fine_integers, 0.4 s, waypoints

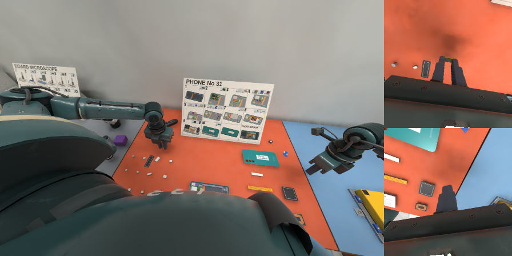R 499 -255 94, 1 0 -100, 80 -60 1, 0. L 347 327 52, 1 0 -100, 27 -96 0, 15. Base. Head 28 47. Camera 99 38 559, 60 32 -73, 47 -88 0
49854,-25460,9445,28101,13993,173,0,34715,32747,5205,-31080,-4319,-120,1533,0,0,0,4936,8197

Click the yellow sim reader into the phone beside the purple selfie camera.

49835,-25454,9422,28103,13994,177,0,30642,18683,5224,-31075,-4915,92,1271,-7,-15,4,4934,8197
